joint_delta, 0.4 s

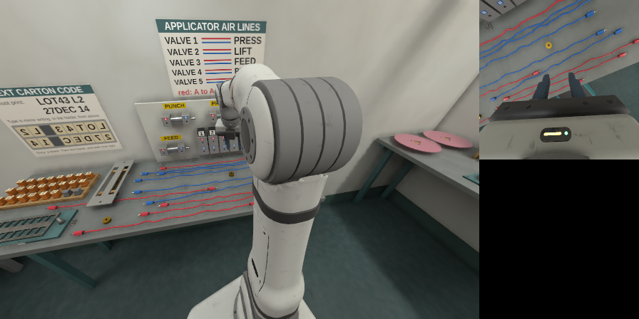R joints 15 2 103 -7 64 24, 497 -144 249, 16 -15 -97, -60 -80 3, 37. Torso joints 375. Base. Head -29 37. Camera 0 108 601, 70 -39 -60, -49 -87 0

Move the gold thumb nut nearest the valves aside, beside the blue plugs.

R467563515396413756500 B500500500
